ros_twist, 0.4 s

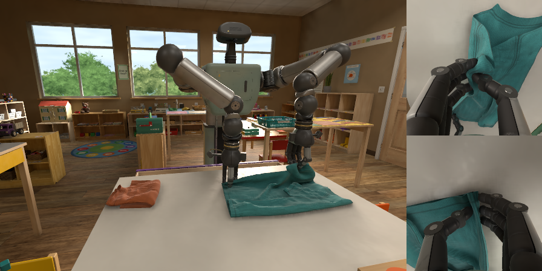R 464 -119 796, 0 -1 -100, -96 30 0, 9, tips 0 -11 141, 23 16 145, 0 15 145, -23 16 145. L 517 143 876, 0 0 -100, 100 9 0, 0, tips 0 4 143, 23 -2 144, 0 -13 148, -23 -3 144. Base. Camera 1166 -356 1167, -96 18 -23, 18 98 0

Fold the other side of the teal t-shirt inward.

right_twist: {linear: {x: 0.011, y: -0.004, z: 0.000}, angular: {x: 0.00, y: 0.00, z: 0.00}}
right_gripper: {position: 0.000}
right_thumb: {thumb_x: 0.000, thumb_y: 0.007, thumb_z: -0.001}
right_index: {index_x: 0.000, index_y: -0.005, index_z: -0.001}
right_middle: {middle_x: 0.000, middle_y: -0.007, middle_z: -0.001}
right_ring: {ring_x: 0.000, ring_y: -0.009, ring_z: -0.003}
left_twist: {linear: {x: 0.000, y: 0.000, z: 0.000}, angular: {x: 0.00, y: 0.00, z: 0.00}}
left_gripper: {position: 0.000}
left_thumb: {thumb_x: 0.000, thumb_y: 0.000, thumb_z: 0.000}
left_index: {index_x: 0.000, index_y: 0.000, index_z: 0.000}
left_middle: {middle_x: 0.000, middle_y: 0.000, middle_z: 0.000}
left_ring: {ring_x: 0.000, ring_y: 0.000, ring_z: 0.000}
cmd_vel: {linear: {x: 0.000, y: 0.000}, angular: {z: 0.000}}
